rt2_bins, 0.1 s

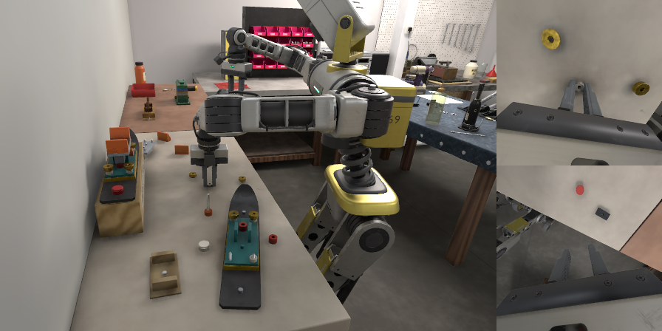R 337 -389 212, 0 0 -100, 81 -59 0, 34. L 409 -31 14, 0 -1 -100, -99 -12 0, 16. Base. Camera 319 908 514, -3 -91 -42, -100 1 3

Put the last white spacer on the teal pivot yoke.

0 128 128 128 128 128 128 176 127 133 133 128 128 128 255 128 128 128
